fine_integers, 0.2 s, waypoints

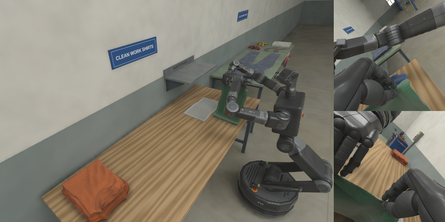R 554 -105 300, 0 33 -95, 2 95 33, 0, tips 15 36 125, 22 51 126, 4 50 125, -12 47 122, -28 49 109. L 405 -111 293, 0 -34 -94, 2 94 -34, 0, tips 14 -37 126, 22 -53 127, 3 -51 126, -13 -47 121, -28 -48 109. Base. Camera 27 1510 1045, 52 -67 -53, -81 -59 -5
55394,-10478,30012,-243,-30970,-5177,0,1537,3610,12545,2158,5078,12575,391,5038,12487,-1247,4687,12204,-2792,4934,10938,40506,-11056,29312,282,30926,-5423,0,1416,-3734,12567,2206,-5318,12653,343,-5138,12637,-1302,-4699,12131,-2788,-4842,10917,0,0,0

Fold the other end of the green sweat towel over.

55424,-12074,28384,-295,-30982,-4988,0,1555,5015,12068,2068,4401,12289,409,4926,12386,-1247,4680,12204,-2775,4985,10936,40433,-12187,28104,296,30991,-5155,0,1545,-5206,12099,2084,-4560,12410,432,-4766,12433,-1294,-4663,12114,-2779,-4838,10917,3,7,0
